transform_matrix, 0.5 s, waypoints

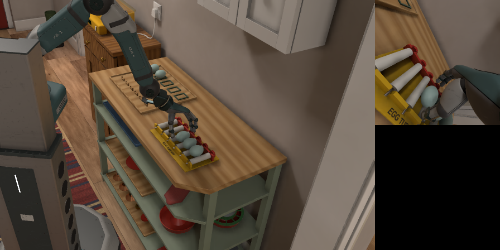R 147 -540 67, -29 -21 -93, 57 -82 1, 75, tips 16 2 125, 21 92 126, 4 92 125. Base. Camera -1063 -580 976, 81 2 -59, 6 -100 6
matrix: 0.769 0.570 -0.289 0.147 0.531 -0.821 -0.208 -0.540 -0.356 0.007 -0.934 0.067; gripper: 0.075; thumb: 0.016 0.002 0.125; index: 0.021 0.092 0.126; middle: 0.004 0.092 0.125
base: 0.000 0.000 0.000

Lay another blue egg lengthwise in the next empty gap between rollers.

matrix: 0.787 0.596 -0.160 0.255 0.573 -0.802 -0.169 -0.510 -0.230 0.041 -0.972 0.119; gripper: 0.096; thumb: 0.016 -0.010 0.123; index: 0.021 0.103 0.125; middle: 0.004 0.104 0.125
